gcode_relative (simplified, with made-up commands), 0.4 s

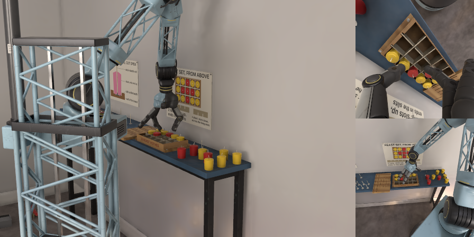R 573 -162 94, 16 3 -99, -9 100 2, 47, tips 0 -36 176, 30 121 160, 0 34 178, -30 120 161. Camera -1497 -779 609, 94 26 -22, 26 -97 0

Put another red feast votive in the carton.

G91 G1 X-53.3 Y-71.9 Z0.3 A-0.3 B3.9 C0.2 S46.9
M100 (index) 0.0 0.9 -1.2
M100 (ring) 0.0 1.1 -0.2
